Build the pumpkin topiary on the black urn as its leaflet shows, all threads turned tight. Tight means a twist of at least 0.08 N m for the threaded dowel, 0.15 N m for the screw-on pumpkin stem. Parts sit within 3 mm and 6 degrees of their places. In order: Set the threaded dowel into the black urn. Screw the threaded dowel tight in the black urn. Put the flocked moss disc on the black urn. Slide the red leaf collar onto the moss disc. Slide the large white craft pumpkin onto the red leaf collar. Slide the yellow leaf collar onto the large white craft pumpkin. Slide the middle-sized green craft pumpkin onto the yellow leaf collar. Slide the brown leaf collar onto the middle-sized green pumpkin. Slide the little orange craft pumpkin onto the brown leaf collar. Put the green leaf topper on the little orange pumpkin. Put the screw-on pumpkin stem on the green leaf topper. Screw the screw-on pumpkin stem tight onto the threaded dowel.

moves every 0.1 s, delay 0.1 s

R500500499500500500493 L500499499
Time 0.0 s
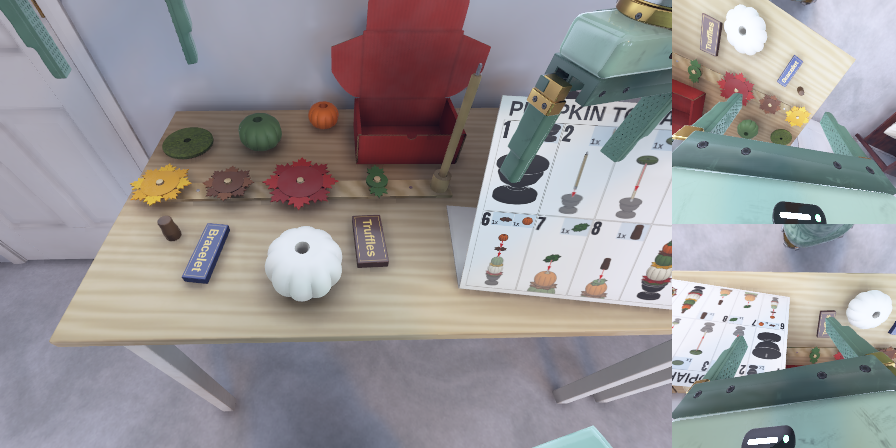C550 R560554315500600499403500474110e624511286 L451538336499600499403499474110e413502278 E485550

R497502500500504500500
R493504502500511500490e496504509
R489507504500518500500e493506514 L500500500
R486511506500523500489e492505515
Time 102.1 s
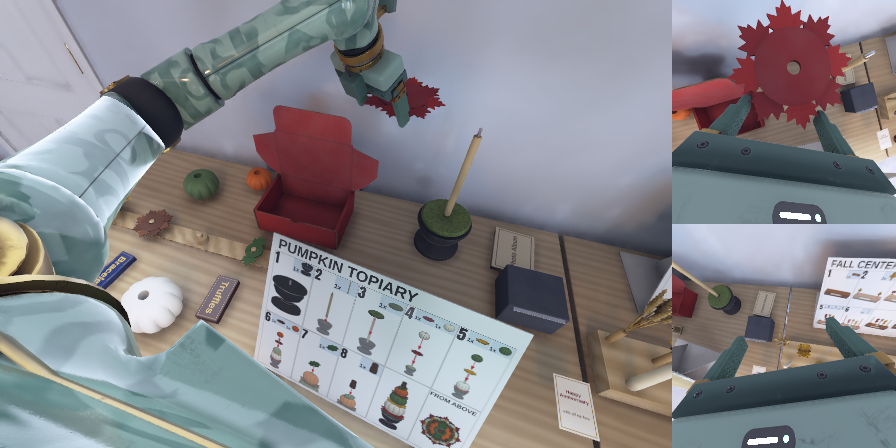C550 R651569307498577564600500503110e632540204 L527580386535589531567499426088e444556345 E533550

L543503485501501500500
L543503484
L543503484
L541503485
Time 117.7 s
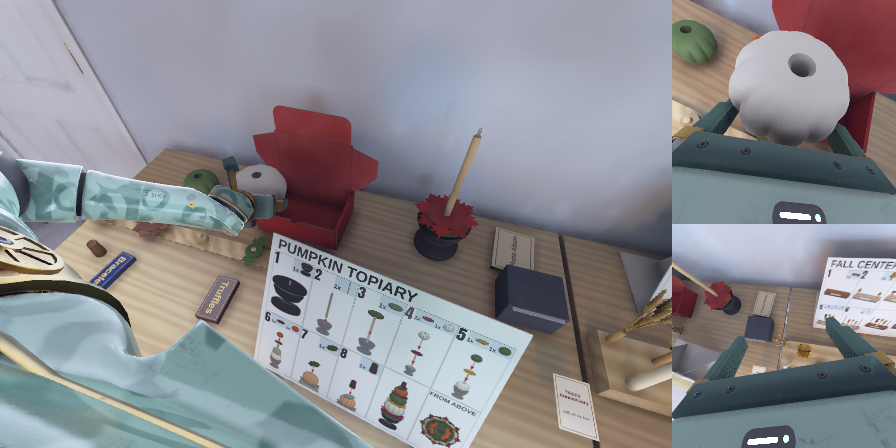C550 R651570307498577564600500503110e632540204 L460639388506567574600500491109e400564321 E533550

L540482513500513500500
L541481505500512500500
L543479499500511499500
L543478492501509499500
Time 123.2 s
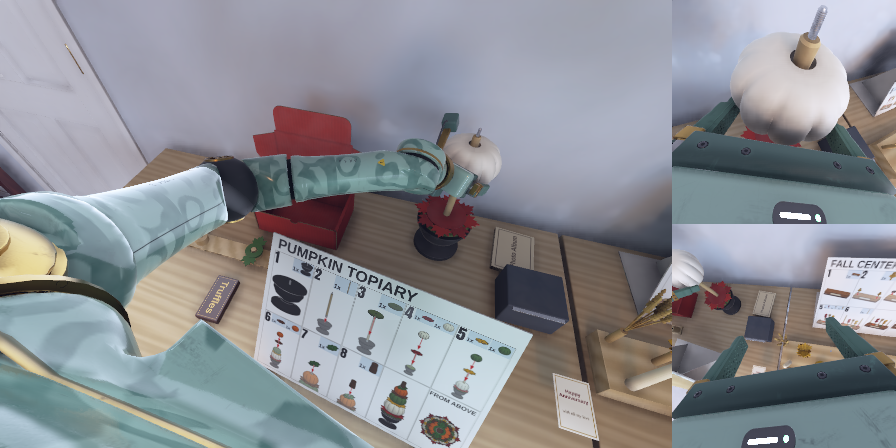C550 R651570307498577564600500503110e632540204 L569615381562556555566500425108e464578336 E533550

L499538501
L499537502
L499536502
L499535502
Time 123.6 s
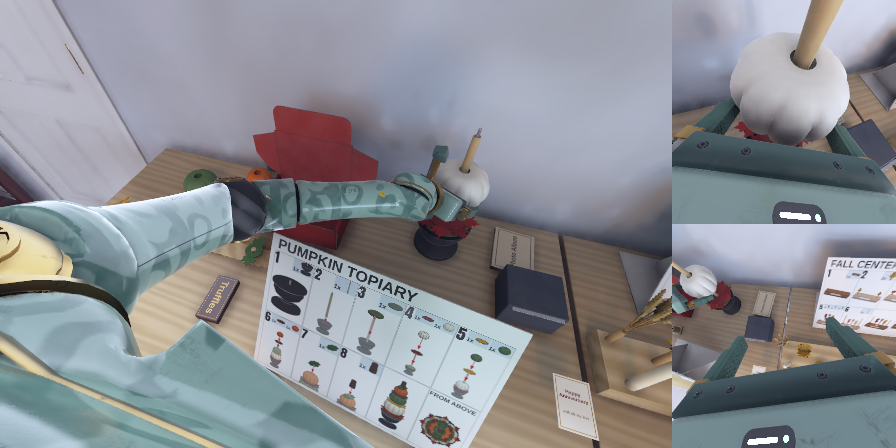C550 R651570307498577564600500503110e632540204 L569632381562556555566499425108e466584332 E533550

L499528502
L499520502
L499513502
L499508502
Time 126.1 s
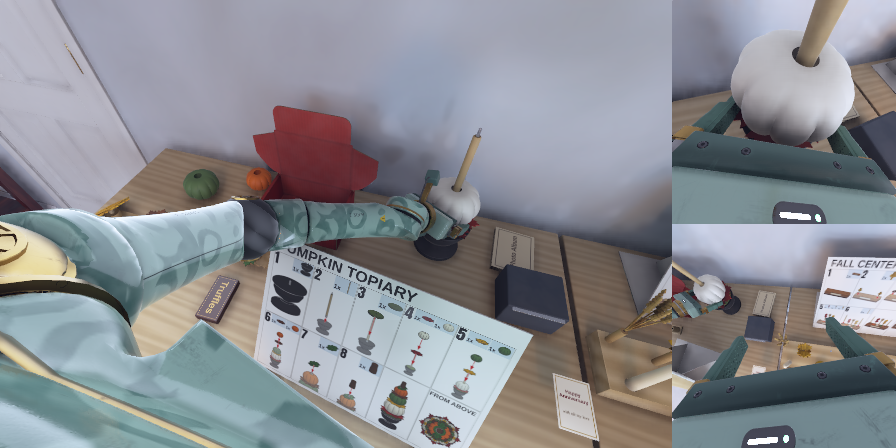C550 R651570307498577564600500503110e632540204 L569644381562556555567499426110e470589327 E533550

L485486486
L481479483500499501500
L482473484499497501500
L489463488498493502500
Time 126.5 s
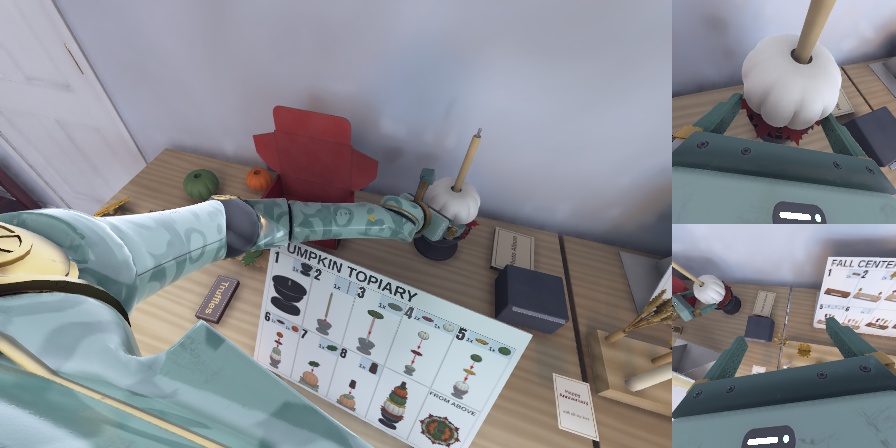C550 R651570307498577564600500503110e632540204 L563639376561557556568500426110e461589328 E533550

L494455493497488503500
L492455495496486504500
L485461495495486503500
L469476497494485503500
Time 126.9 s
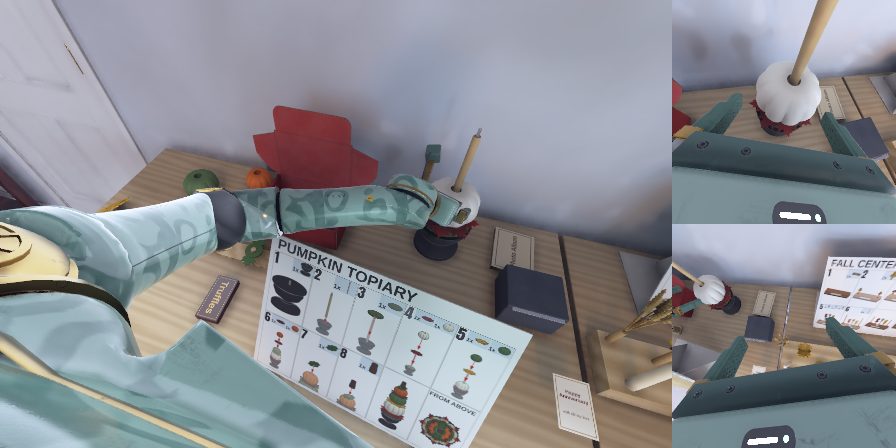C550 R651570307498577564600500503110e632540204 L559621372550561562578500437110e459587330 E533550

L453491499494485503500
L445497500495485503500
L444499500494484503500
L445499499494484503500
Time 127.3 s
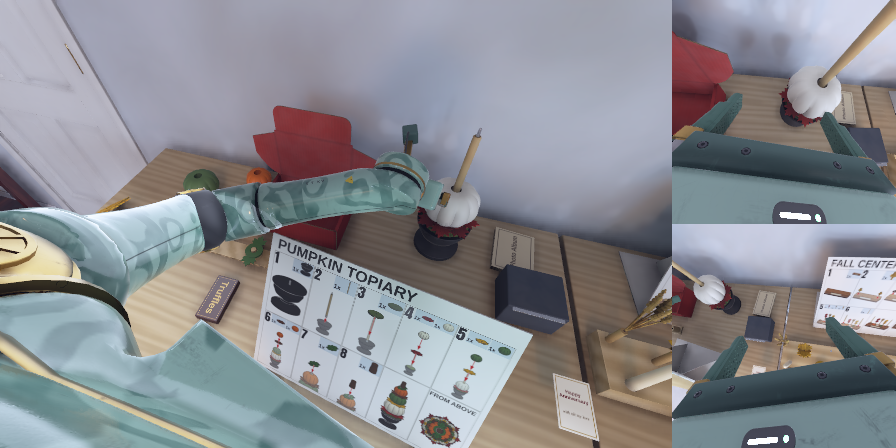C550 R651570307498577564600500503110e632540204 L541615372534568565589499455110e451588329 E533550

L445499499494484502500e473505492
L444499499494484502500
L444499498494484502500
L445499498494484502500
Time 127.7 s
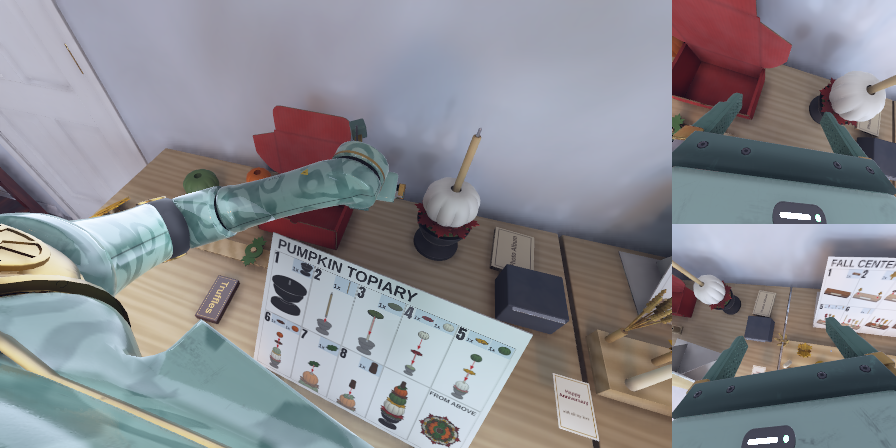C550 R651570307498577564600500503110e632540204 L517614371516575565597498477110e438590327 E533550

L445499498493484501500
L445499498493484501500
L445499498493484501500
L445499498493484500500
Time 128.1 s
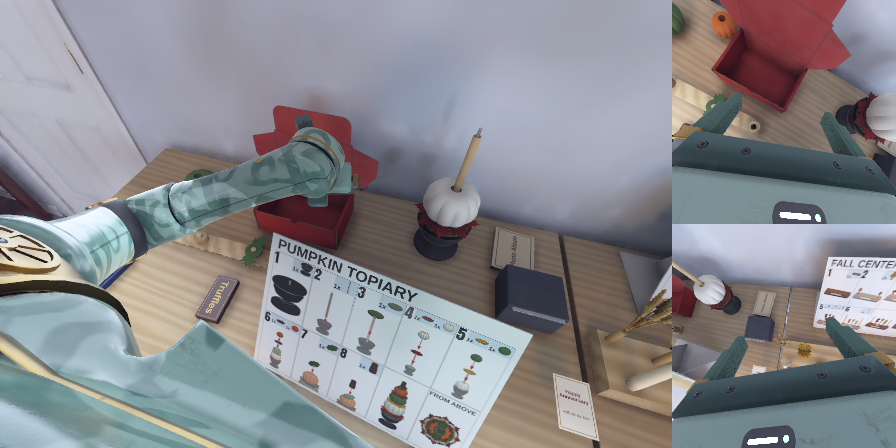C550 R651570307498577564600500503110e632540204 L494613371501580559600498500110e424587324 E533550

L445498497493484500500
L445498497493484499500
L445499497493484499500e463470489
L445499497493484499500
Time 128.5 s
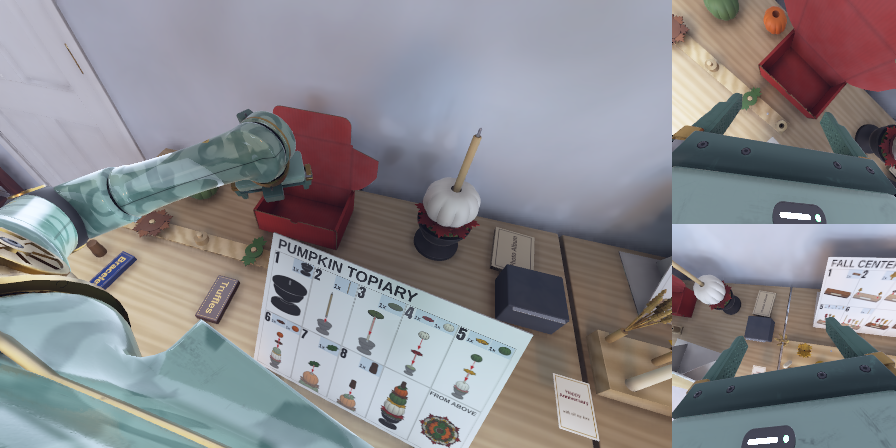C550 R651570307498577564600500503110e632540204 L470613370489586550597498524110e408577321 E533550

L448499497494484498500
R500500500 L457498497495487498500
L468498498496490499500e482459495
L474499498496492499500e488471494
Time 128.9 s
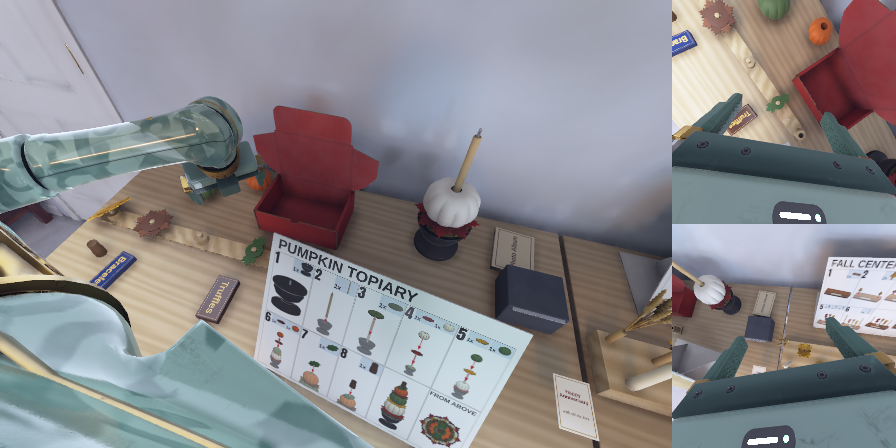C550 R651570307498577564600500503110e632540204 L448613369482590539589499545110e393559316 E533550

L473501498496492498500e489498485
L463505497496488498500e488526472
L453511495495485497500e490535466
L451519494495484497500e493531467
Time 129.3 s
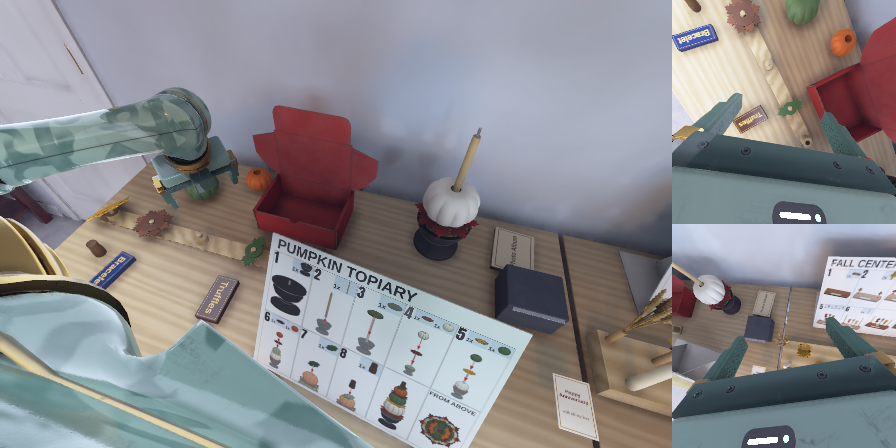C550 R651570307498577564600500503110e632540204 L435613368479593531582499558110e387557309 E533550

L453525493495484497500
L456527493495483496500
L457529493496483496500
L458529493496484496500
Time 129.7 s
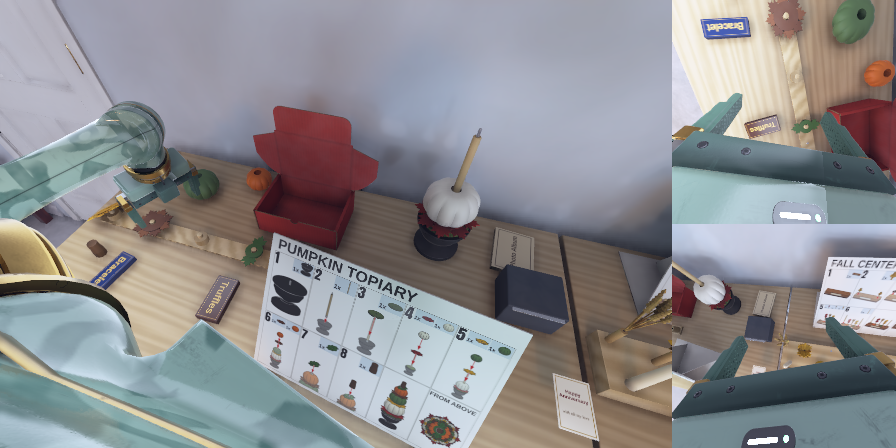C550 R651570307498577564600500503110e632540204 L412625365480596517563500578110e385571293 E533550

L457530492495484496500
L457530492494484496500
L459529492493484496500
L460528492490484497500
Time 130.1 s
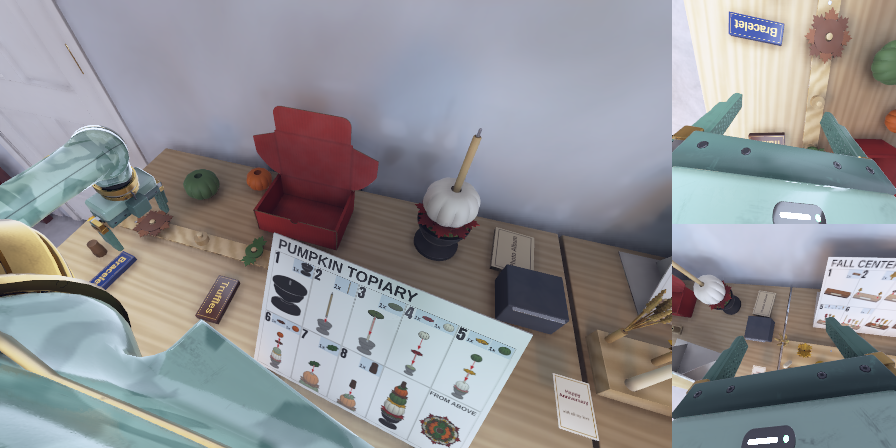C550 R651570307498577564600500503110e632540204 L396636362483598506545502589110e386575289 E533550

L462526492489485498500e507504516
L469521494491488499500
L478515496493491500500
L490507498
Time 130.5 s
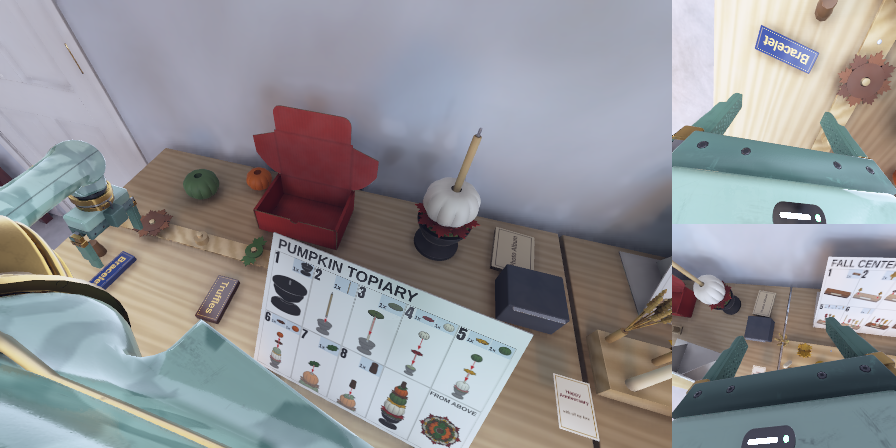C550 R651570307498577564600500503110e632540204 L380647358488599488525515596110e389576294 E533550

L498502499
hold
L500499500500500500500
hold
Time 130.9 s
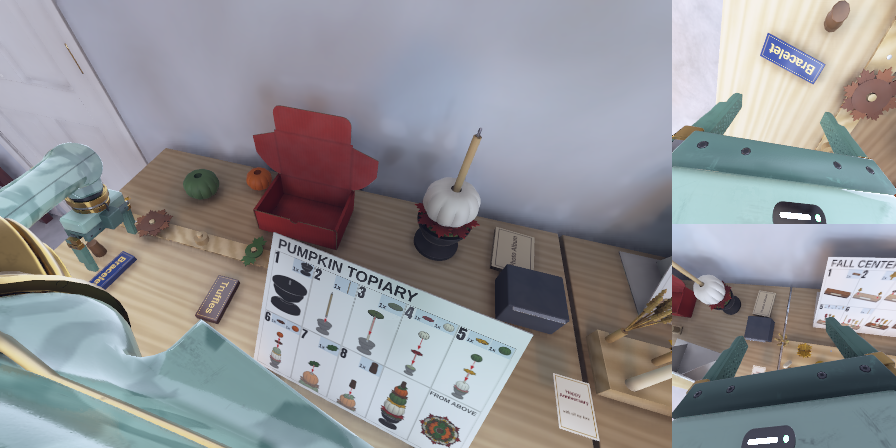C550 R651570307498577564600500503110e632540204 L377649358488598485521518596110e389576297 E533550

hold
hold
B499504498
B496510495
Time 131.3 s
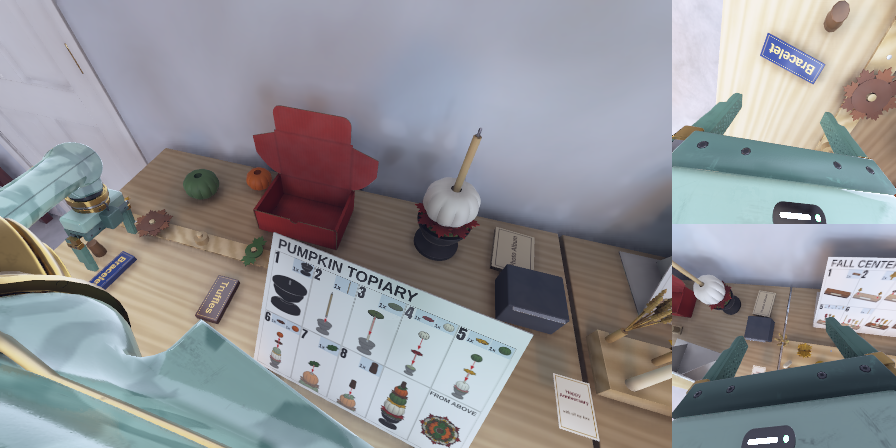C550 R651570307498577564600500503110e632540204 L377648358488598484521518596110e389576297 E533550

B494515491
B492521488
B490526486
B488530484
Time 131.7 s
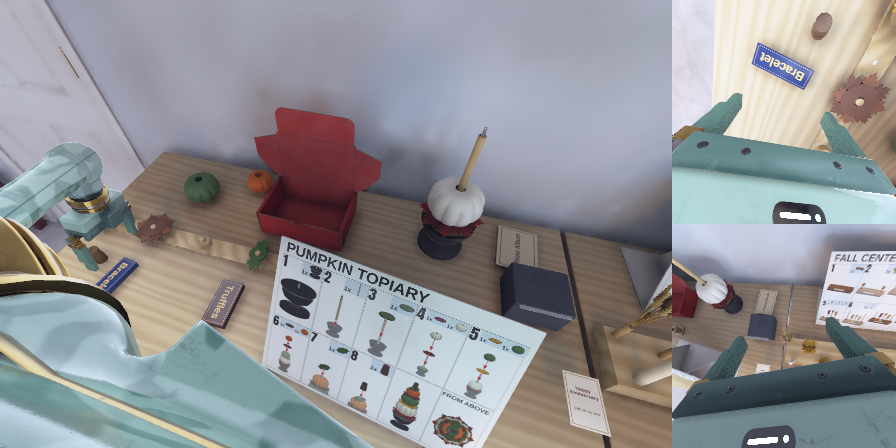C550 R651570307498577564600500503110e634540204 L377648358488598484521518596110e390576296 E533550

B487534481
B486538479
B485540478
B485542477
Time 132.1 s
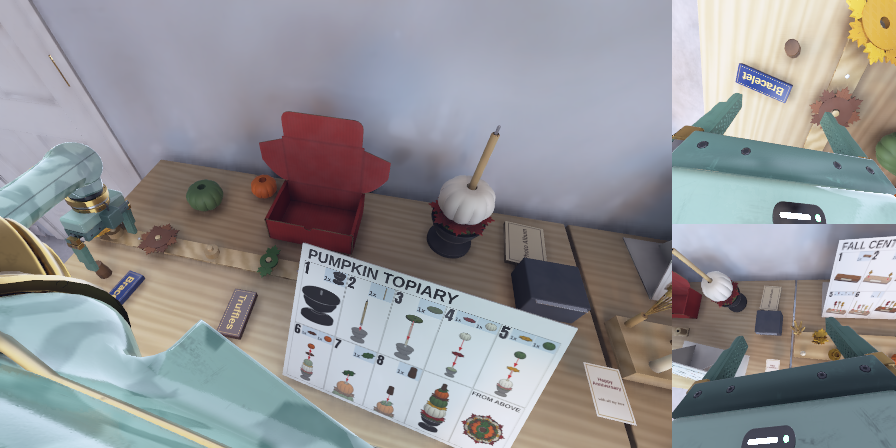C550 R651570307498577564600500503110e635540204 L377648358488598484521518596110e391576296 E533550

B485542477
B484542477
B484542477
B485540479
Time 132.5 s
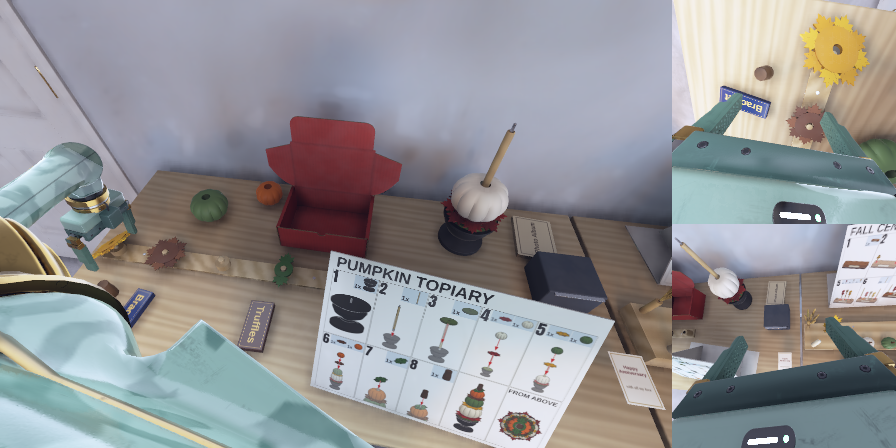C550 R651570307498577564600500503110e635540204 L377649358488598484521518596110e391576295 E533550

B486536480
B488533481
B489529484
B491524487
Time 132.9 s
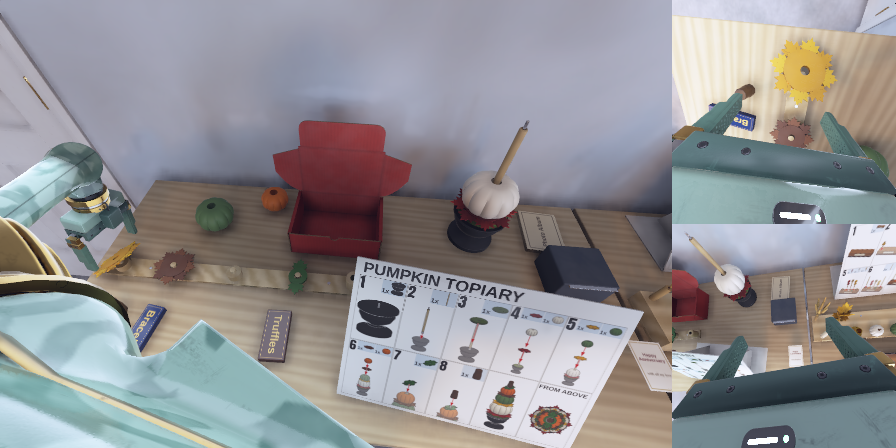C550 R651570307498577564600500503110e634540204 L377649358488598484521518596110e391576296 E533550

B493519490
B495514493
B497508496
hold
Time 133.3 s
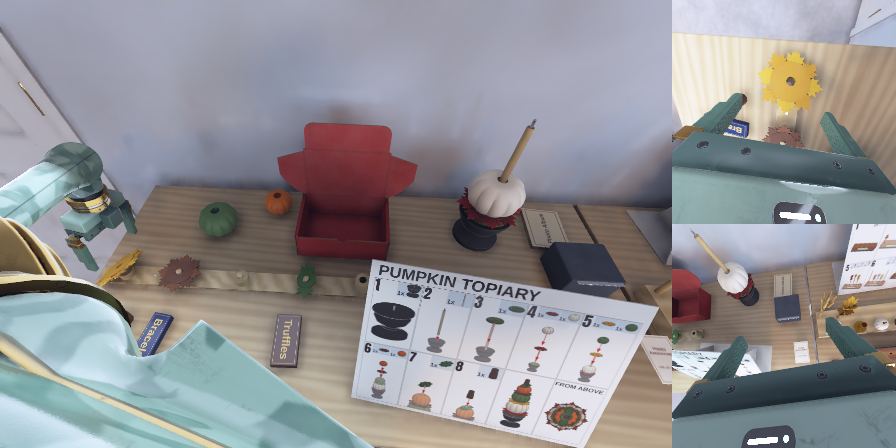C550 R651570307498577564600500503110e633540204 L378649358488598484521518596110e390576297 E533550

hold
hold
hold
hold
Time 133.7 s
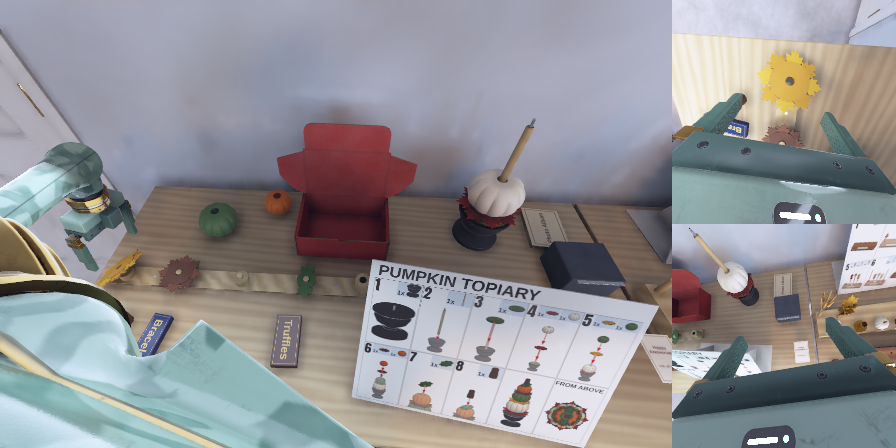C550 R651570307498577564600500503110e632540204 L377648358488598484521518596110e389576297 E533550

L504503501500501500500
L508507502501502501500
L506511501
L502513500500500500500
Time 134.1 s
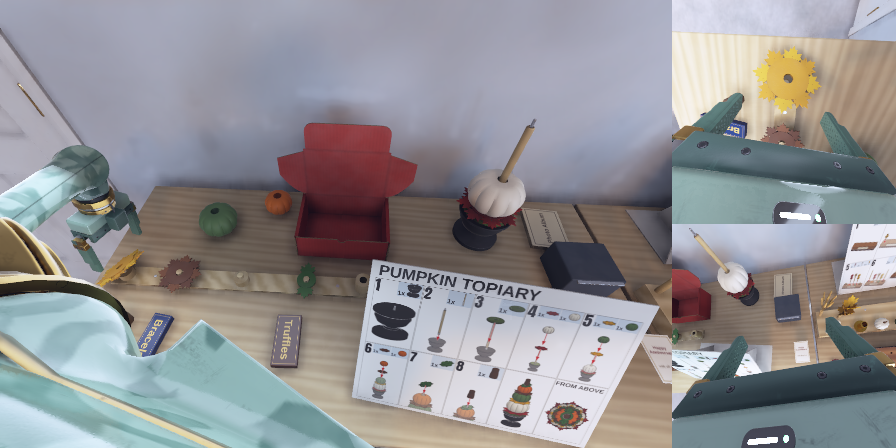C550 R651570307498577564600500503110e632540204 L379651358487598485522517596110e390577297 E533550

L500510500
L500504500
hold
hold
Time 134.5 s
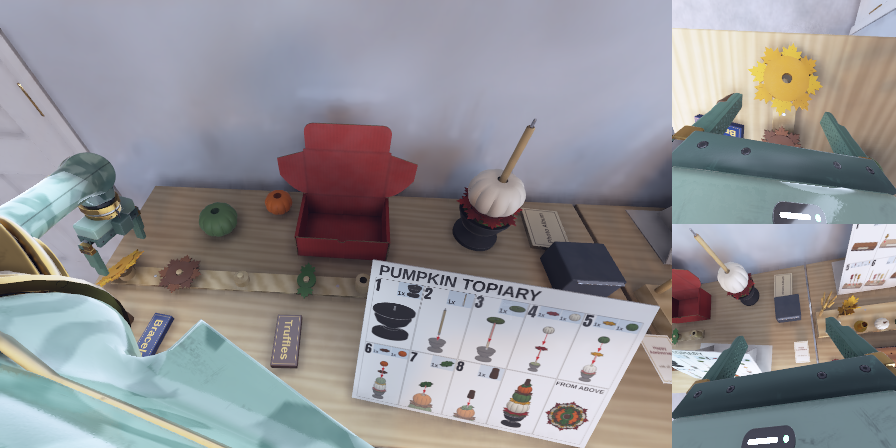C550 R651570307498577564600500503110e632540204 L380654358487598485522518596110e392579298 E533550

L500500500
hold
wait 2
L499505498
L497512497
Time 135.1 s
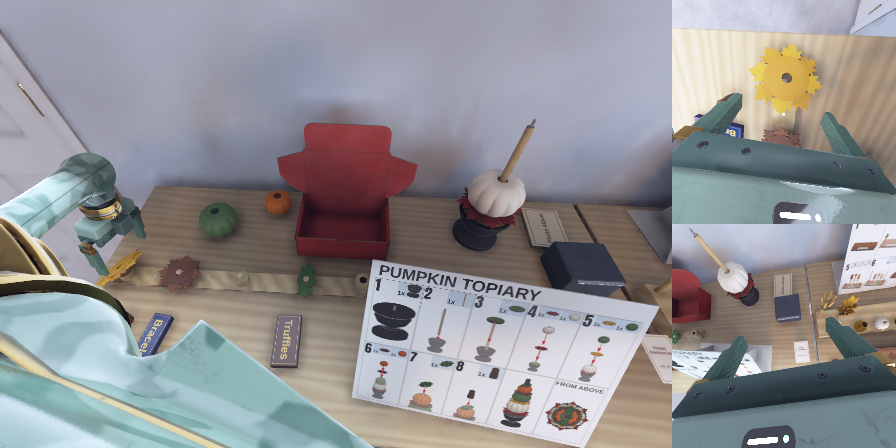C550 R651570307498577564600500503110e632540204 L380654358487598485522518596110e392579298 E533550

L497515497501500500500
L498514497
L498514497
L498514498
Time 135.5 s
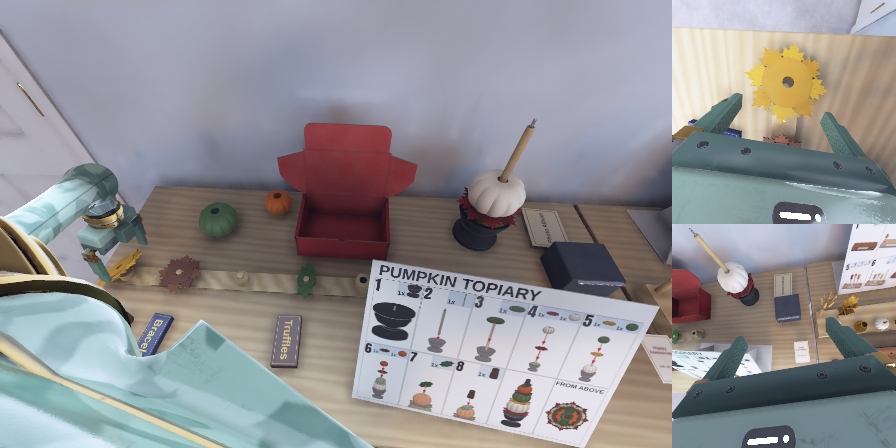C550 R651570307498577564600500503110e632540204 L379660357487598485522517596110e393581297 E533550

L498514498
L498513498
L499507499
hold
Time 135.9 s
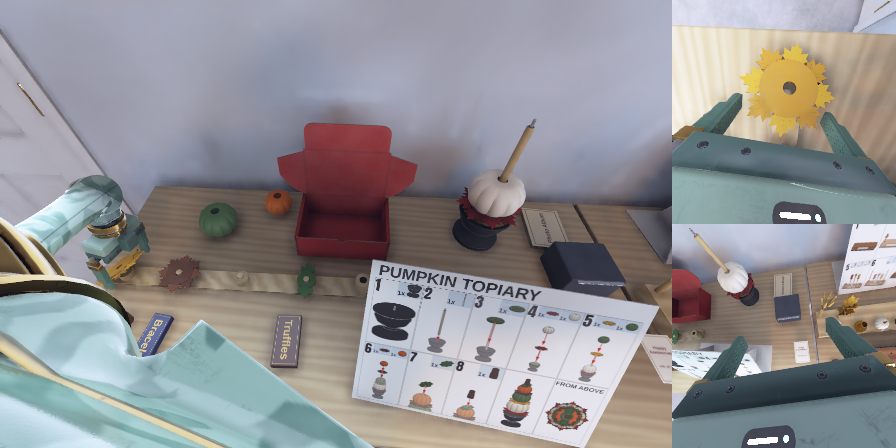C550 R651570307498577564600500503110e632540204 L378666356487598485522517596110e396584298 E533550

hold
hold
L500499500500500500475
hold
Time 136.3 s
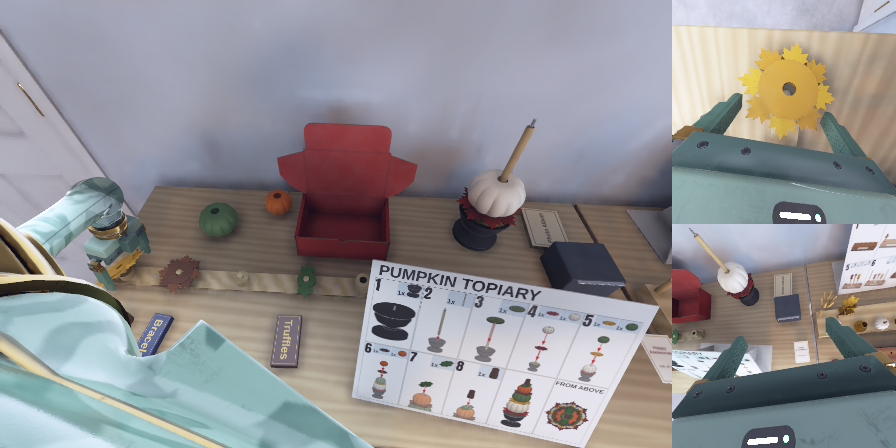C550 R651570307498577564600500503110e632540204 L378667356487598486522517596106e396584298 E533550

hold
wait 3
L500491499
L500481499
L500473500
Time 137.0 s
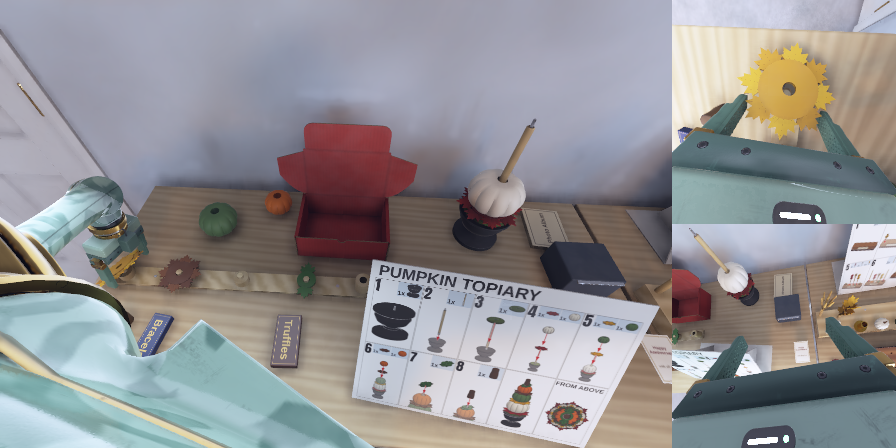C550 R651570307498577564600500503110e632540204 L378665356487598486522517596097e395583298 E533550

L503469500500501500500
L513468503501506500500
L524470506503511501500
L534472509504515501500e494494494
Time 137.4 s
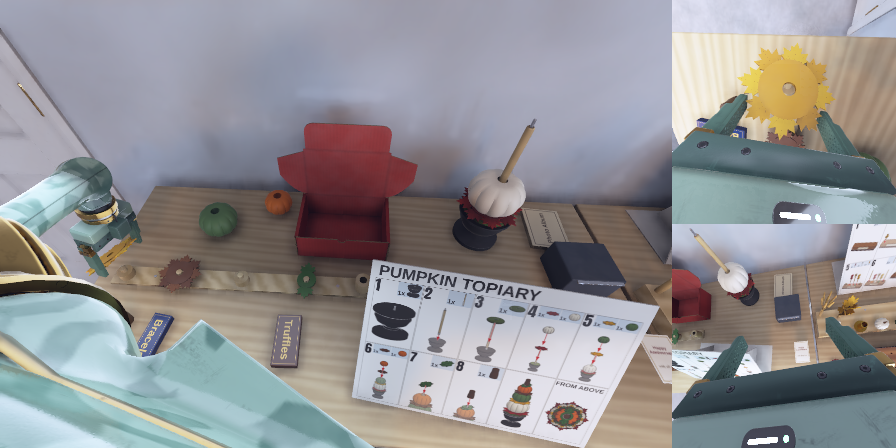C550 R651570307498577564600500503110e632540204 L380653357486598488526516595097e389577294 E533550

L541474511505517501500
L544476511506519501500
L545476512506519501500
L545476512506519501500
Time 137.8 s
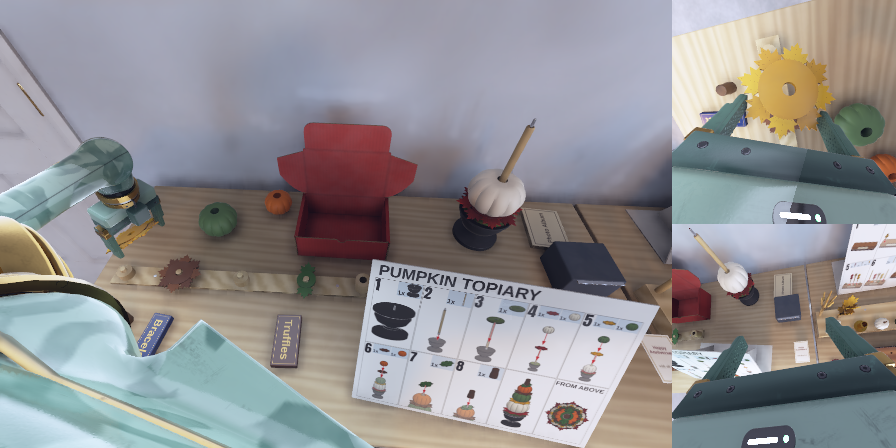C550 R651570307498577564600500503110e632540204 L397641361482598500549509587097e387575293 E533550

L545476512506520501500
L546476511506520500500
L546475512506519500500e504492517
L546475512506519501500e506491520
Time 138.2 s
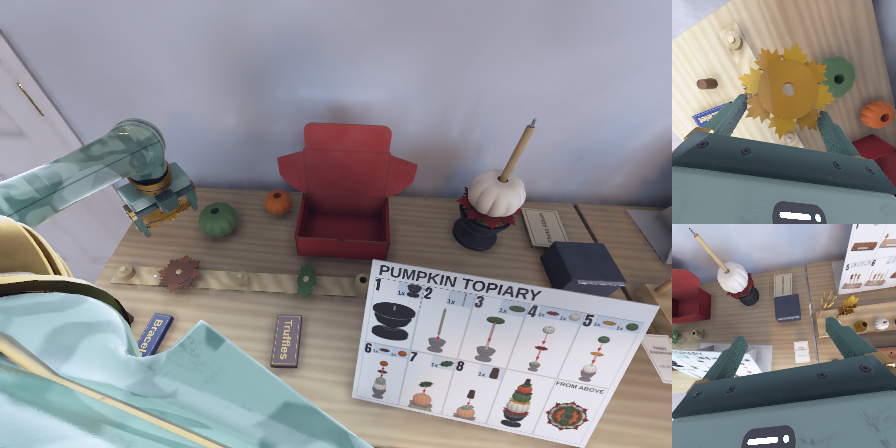C550 R651570307498577564600500503110e632540204 L419629367482597516574503567097e388570300 E533550

L545475512505519501500e507488523
L546474512505520500500
L546474511505520500500
L545475511505519500500e515496524
